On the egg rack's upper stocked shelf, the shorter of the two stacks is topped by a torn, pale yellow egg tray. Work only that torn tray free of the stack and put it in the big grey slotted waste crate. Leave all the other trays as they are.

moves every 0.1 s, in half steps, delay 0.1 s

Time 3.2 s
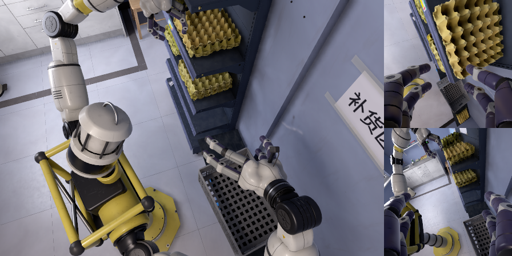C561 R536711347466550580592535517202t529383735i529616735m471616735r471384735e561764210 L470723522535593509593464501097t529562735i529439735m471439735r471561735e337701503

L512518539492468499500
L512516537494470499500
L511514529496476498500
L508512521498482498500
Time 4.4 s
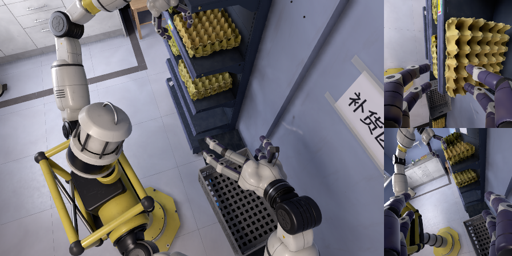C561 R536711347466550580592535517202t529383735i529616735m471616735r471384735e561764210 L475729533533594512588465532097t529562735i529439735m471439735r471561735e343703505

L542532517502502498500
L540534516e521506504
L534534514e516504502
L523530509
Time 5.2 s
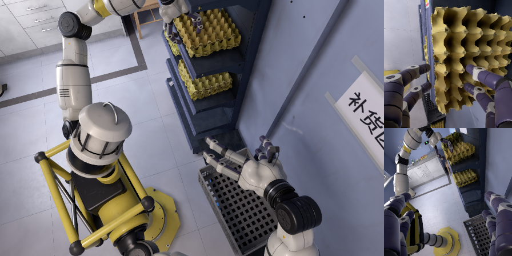C561 R536711347466550580592535517202t529383735i529616735m471616735r471384735e561764210 L487742538533593512588464531097t529562735i529439735m471439735r471561735e351706507

hold
hold
Lt500495500i500505500m500505500r500495500
hold
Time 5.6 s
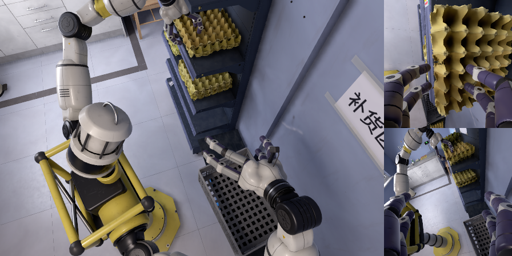C561 R536711347466550580592535517202t529383735i529616735m471616735r471384735e561764210 L488743538534593513588464531097t529562735i529439735m471439735r471561735e351707508

Lt500495500i500505500m500505500r500495500
Lt500501500i500505500m500505500r500500499
Lt500501500i500505500m500505500r500501500
L500500500i500505500m500505500
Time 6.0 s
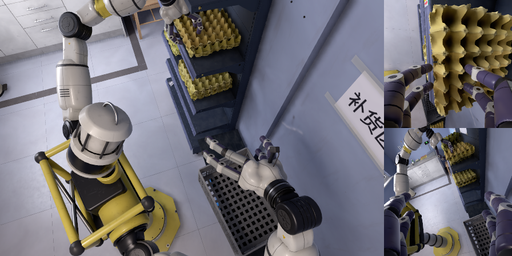C561 R537711347466550580592535517202t529383735i529616735m471616735r471384735e561764210 L488743538534593512588464531088t529559735i529445735m471445735r471558734e351707508

Li500505500m500505500
Lt500496499i500504499m500504499r500495499
Lt500489498i500513497m500513497r500485498
L500500500t500483497i500522495m500522495r500476496
R500500500 Lt500482497i500525494m500525494r500475495
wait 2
L500494500
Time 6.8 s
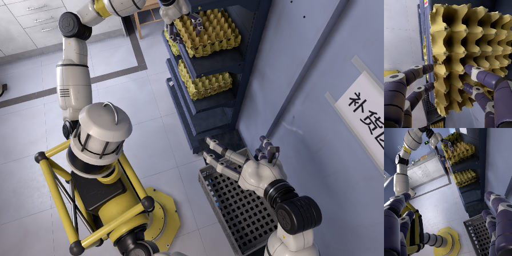C561 R537711347466550580592535517202t529383735i529616735m471616735r471384735e561764210 L488743538534593512588464531082t530557734i529450734m471449734r471556734e351707508

L498486500502500496500
L498478498503500494500
L494472499503500490500
L492464497503500488500
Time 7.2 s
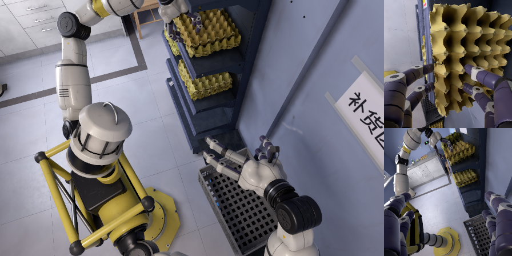C561 R536711347466550580592535518202t529383735i529616735m471616735r471384735e561764210 L488739538537592514587461530080t530557734i529451734m471451734r471555734e350707508

L489460495505500487500
L487460493505500487500
L485466496505500487500e462500498
L488474497503500490500
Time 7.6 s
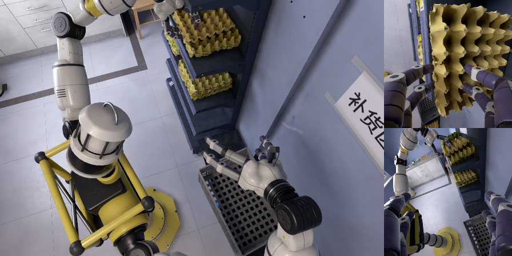C561 R537711347466550580592535517202t529383735i529616735m471616735r471384735e561764210 L486731537545588517583452529080t530557734i529451734m471451734r471555734e343707508

L490480497501500492500
L496490498
hold
hold
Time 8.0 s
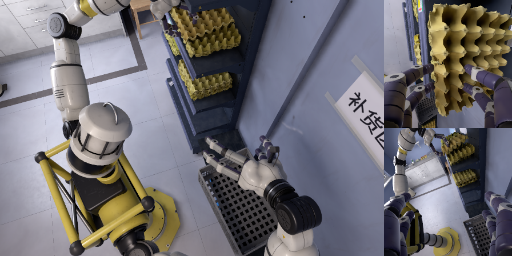C561 R536711347466550580592535517202t529383735i529616735m471616735r471384735e561764210 L484727537549585518580447529080t530557734i529451734m471451734r471555734e337707508

hold
L494498481500502500500
L487498459500504500500
L479498436502506500500
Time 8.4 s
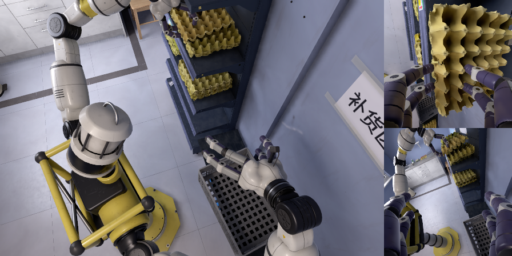C561 R537711347466550580592535517202t529383735i529616735m471616735r471384735e561764210 L483728534549585517581448528080t530557734i529451734m471451734r471555734e337707508

L473498419500508502500e476506503
L469498407500510502500e481514508
L468498399498510502500
L468500397498510504500
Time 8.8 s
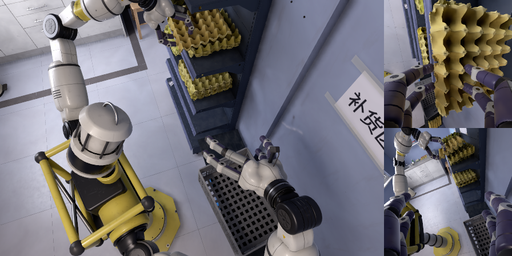C561 R537711347466550580592535517202t529383735i529616735m471616735r471384735e561764210 L478727515550585516582447522080t530557734i529451734m471451734r471555734e331709508

L468498395496512504500
L470498393496512504500
L470498397496512504500e500504504
L470498397496510502500
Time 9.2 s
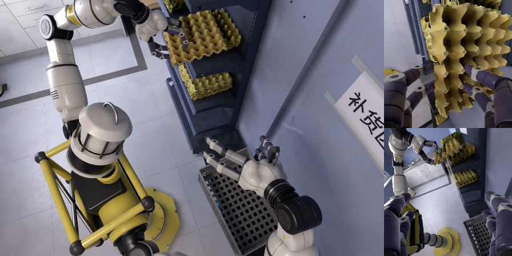C561 R536711347466550580592535518202t529383735i529616735m471616735r471384735e561764210 L471727492550585514584448516080t530557734i529451734m471451734r471555734e327708507

L472500396496510502500
L472500396496512504500e516498500
L472502394496512504500e520496500
L474508396496510504500t499483497i501522496m501522496
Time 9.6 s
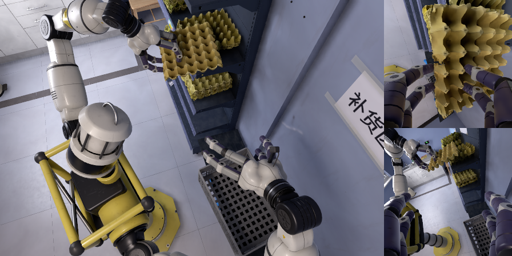C561 R536711347466550580592535518202t529383735i529616735m471616735r471384735e561764210 L464727469551586511585449511080t530557734i529451734m471451734r471555734e327708507

L474508392496510504500
L478514392496512504500
L488522397496514502500e534492498
L499538403496516504500e545498505
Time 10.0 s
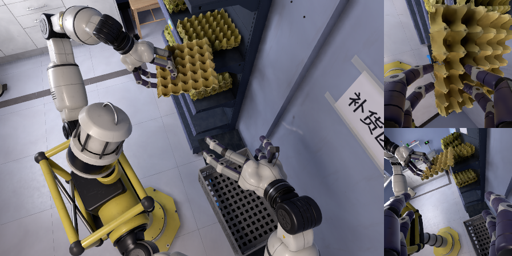C561 R536711347466550580592535518202t529383735i529616735m471616735r471384735e561764210 L459730446550586508586450505081t530557734i529450734m471450734r471555734e329704504

L510550410496518504500
L525564417496520504500
L534572430496520504500
L544578443496520504500e555506506
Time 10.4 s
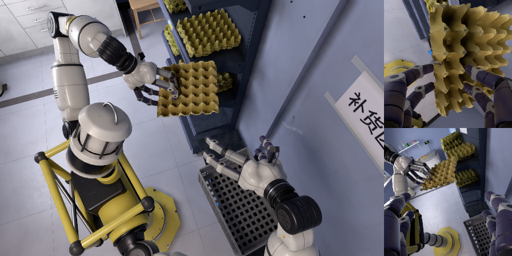C561 R536711347466550580592535518202t529383735i529616735m471616735r471384735e561764210 L462742427548588503588452494081t530557734i529450734m471450734r471555734e339702504

L550582448496522502500e557510508
L553584452496522500500e561516509
L555584456496522500500e566520511
L558584459496520500500e569522508
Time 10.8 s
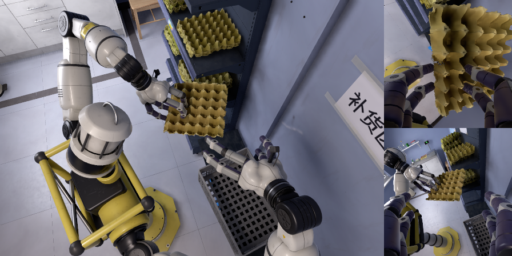C561 R536711347466550580592535517202t529383735i529616735m471616735r471384735e561764210 L473760415545589496587455481081t530557734i529450734m471450734r471555734e353702504

L558584461498520500500e571524506
L558582463498520500500i501524495m501523495r501477496e571528504
L560582465498520498500e573530502
L560580465498518498500e575532502
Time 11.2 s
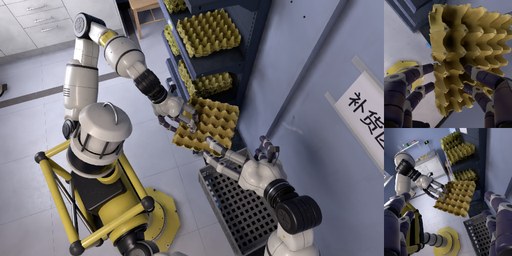C561 R536711347466550580592535517202t529383735i529616735m471616735r471384735e561764210 L486778406541590489585457468081t530557734i529450734m471450734r471555734e370705504

L562584463498518498500e578534497
L562582465498518498500e576536495
L562584465498518498500e578540493
L563582467498518498500e577542489
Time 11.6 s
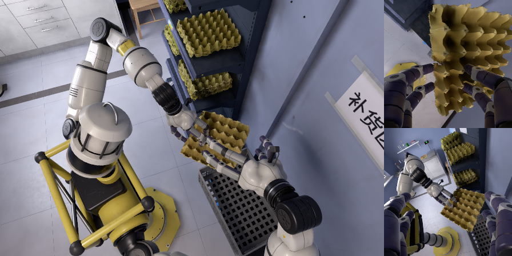C561 R536711347466550580592535517202t529383735i529616735m471616735r471384735e561764210 L499796398538591484580459457081t530557734i529450734m471450734r471555734e389712502

L563582467500518498500e577544487
L565582467500518498500e577548485
L563584467498516498500e573550484
L563584467498516498500
